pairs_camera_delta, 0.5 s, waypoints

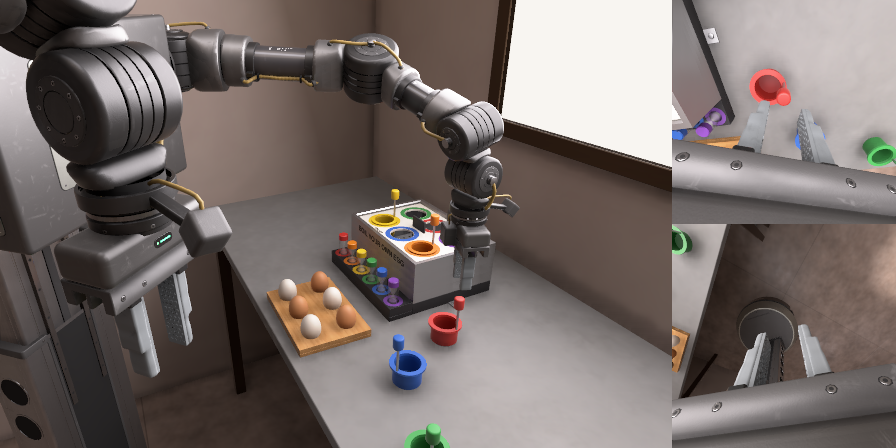R -149 104 422, 2 90 43, -39 41 -83, 33. L 239 101 927, 2 90 43, 6 43 -90, 33. Base. Camera 1459, -2 -90 -43

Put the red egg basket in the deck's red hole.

R: position x=+0 y=+0 z=+0 | L: position x=+0 y=+56 z=+27 rotation rx=+0.1 ry=+0.0 rz=+0.1 grip=+3 | base forward=+0 left=+0 turn_left=+0.0
